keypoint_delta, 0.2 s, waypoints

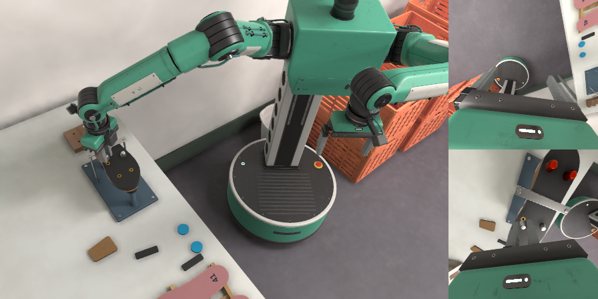R -289 927 728, 1 100 0, 36 0 93, 16. L 357 739 631, 0 100 0, -100 0 -4, 110. Base. Camera 1125, 6 77 64, 100 -7 0

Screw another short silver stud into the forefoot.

R500512500503499507498499494 L500500500500500500500500500 B500500500
